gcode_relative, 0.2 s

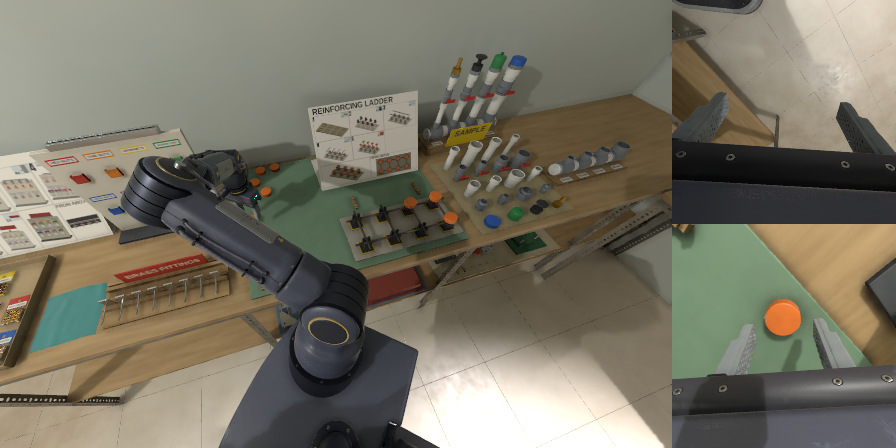R 494 -433 60, 0 0 -100, 100 3 0, 58. L 316 364 263, 0 0 -100, 0 100 0, 110. Base. Head -66 54. Camera 2 -66 745, 24 -53 -81, -91 -41 0

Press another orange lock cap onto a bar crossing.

T1 G91 G1 X0.1 Y-0.2 Z-14.6
